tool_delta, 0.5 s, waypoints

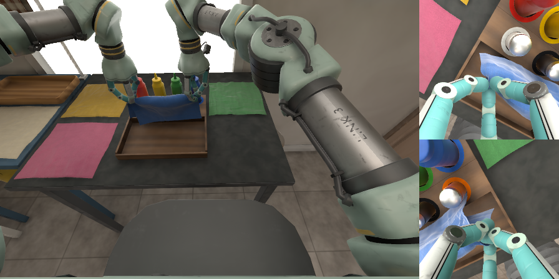R -39 360 503, 9 100 -1, 53 -5 -85, 9, tips 0 -1 146, -14 1 140, -20 13 145. L -269 361 479, -9 100 3, 43 1 90, 2, tips 0 10 145, 7 -5 144, -7 -5 144. Base. Head 0 50. Camera 509, 0 77 64, 100 0 0

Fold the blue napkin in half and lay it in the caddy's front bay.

R494508509500500500502t500510494i500491497m507495497 L494491508500500500498t500495498i495504497m504503498 B500500500
